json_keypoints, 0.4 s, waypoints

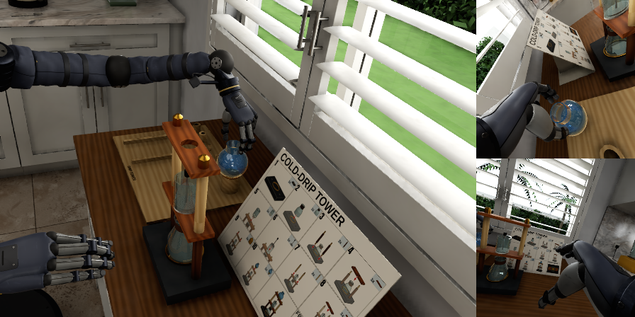R 579 -165 1040, 30 61 -73, 77 31 57, 96, tips 15 -12 123, 21 106 124, 4 106 125, -13 107 122, -28 104 102. L 638 460 933, 0 1 -100, -86 50 1, 61, tips 15 -8 125, 24 -85 126, 7 -84 126, -10 -40 66, -22 -39 60. Base. Camera 916 -548 1562, -21 81 -55, 94 31 10
{"right": {"points": [542.9, -238.6, 1128.2, 534.4, -183.0, 1007.4, 623.2, -147.6, 1073.1], "thumb": [15.0, -12.0, 123.1], "index": [21.1, 105.7, 124.2], "middle": [4.0, 106.3, 125.3], "ring": [-12.5, 106.7, 121.6], "little": [-28.1, 104.4, 102.2]}, "left": {"points": [638.6, 458.9, 1052.8, 603.2, 480.0, 933.1, 673.3, 439.2, 932.6], "thumb": [15.2, -8.2, 124.6], "index": [24.0, -84.7, 125.5], "middle": [6.6, -83.9, 125.6], "ring": [-10.1, -40.1, 65.9], "little": [-21.7, -38.9, 59.9]}, "base": [0.0, 0.0, 0.000]}

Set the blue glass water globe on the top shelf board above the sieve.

{"right": {"points": [542.6, -238.6, 1129.1, 533.7, -183.8, 1007.9, 622.9, -148.2, 1072.9]}, "left": {"points": [638.3, 459.8, 1040.7, 609.4, 476.4, 920.7, 667.2, 442.7, 920.7], "thumb": [15.2, -14.7, 124.6], "index": [24.0, -76.8, 125.5], "middle": [6.5, -74.6, 125.6], "ring": [-10.2, -40.1, 65.9], "little": [-21.1, -38.3, 59.1]}, "base": [0.1, 0.0, -0.001]}
